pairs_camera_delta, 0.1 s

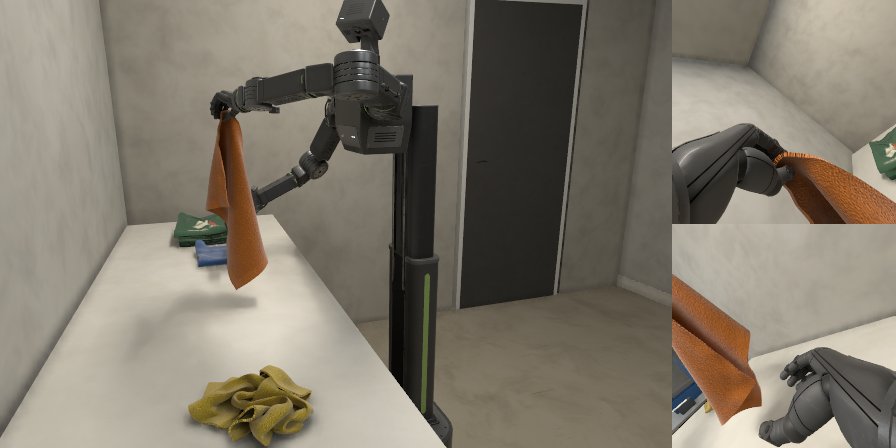R -326 -5 1628, 48 44 -76, -87 13 -47, 53, tips 13 7 104, 18 72 105, 3 72 105, -11 73 102, -23 75 92. L -318 -300 1321, -53 57 62, 42 82 -39, 0, tips 15 -40 102, 18 -52 106, 5 -47 105, -10 -42 102, -23 -44 92. Base. Camera 1372, -2 -97 -24

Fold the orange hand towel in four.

R: position x=+0 y=+7 z=-18 rotation rx=-1.2 ry=-3.2 rz=-1.7 grip=+1 thumb thumb_x=+0 thumb_y=+0 thumb_z=+0 index index_x=+0 index_y=+0 index_z=+0 middle middle_x=+0 middle_y=+0 middle_z=+0 ring ring_x=+0 ring_y=+0 ring_z=+0 little little_x=+0 little_y=+0 little_z=+0 | L: position x=+6 y=-1 z=+3 rotation rx=+0.1 ry=+7.3 rz=+1.7 thumb thumb_x=+3 thumb_y=-30 thumb_z=-22 index index_x=-2 index_y=+27 index_z=-13 middle middle_x=+0 middle_y=+11 middle_z=-6 ring ring_x=+0 ring_y=+0 ring_z=+0 | base forward=+0 left=+0 turn_left=+0.0
